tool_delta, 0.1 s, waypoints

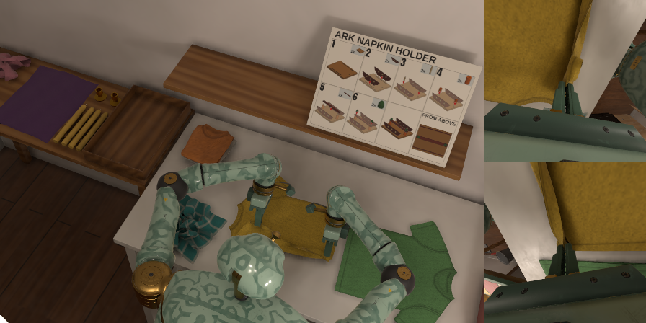R 279 1612 921, -10 94 -33, 29 34 89, 4. L 59 1575 1009, -10 94 -34, -29 -35 -89, 4. Base. Camera 1648, 0 78 62, 100 -1 0

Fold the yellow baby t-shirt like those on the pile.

R499504499506500500503 L500486498495500500498 B500500500
